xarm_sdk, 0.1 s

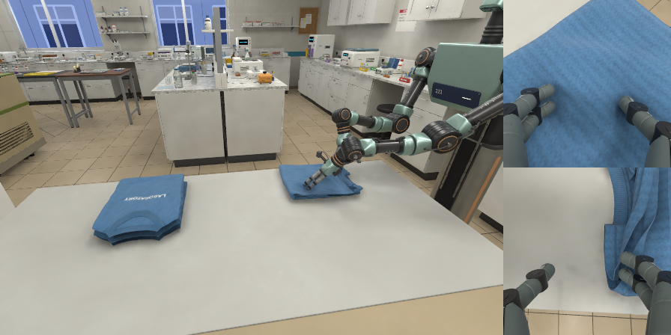R 476 -91 839, -14 42 -90, 99 3 -14, 80, tips 0 -49 146, 12 48 147, -12 48 147. L 710 33 826, 44 -37 -82, -72 -68 -8, 80, tips 0 49 145, 12 -48 147, -12 -48 147. Base. Camera 1102 918 1412, -12 -87 -48, -99 14 -1
right.set_servo_cartesian([476.3, -90.6, 839.1, -171.3, -25.0, 87.9])
right.set_gripper_position(541)
right.move_thumb(0.0, -49.4, 145.6)
right.move_index(11.5, 48.1, 146.6)
right.move_middle(-11.5, 47.9, 146.7)
left.set_servo_cartesian([709.6, 33.3, 825.8, -174.5, -34.8, -49.8])
left.set_gripper_position(539)
left.move_thumb(0.0, 49.0, 145.5)
left.move_index(11.5, -47.9, 146.8)
left.move_middle(-11.5, -48.1, 146.7)
base.move(0.0, 0.0, 0.0)

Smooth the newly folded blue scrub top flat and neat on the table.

right.set_servo_cartesian([475.3, -89.8, 834.1, -171.7, -25.5, 88.1])
right.set_gripper_position(540)
right.move_index(11.5, 47.9, 146.7)
right.move_middle(-11.5, 47.8, 146.5)
left.set_servo_cartesian([708.8, 33.9, 821.8, -174.8, -34.6, -49.7])
left.set_gripper_position(536)
left.move_thumb(0.0, 48.2, 145.5)
left.move_index(11.5, -48.2, 146.8)
left.move_middle(-11.5, -48.0, 146.2)
base.move(-0.1, 0.0, 0.0)
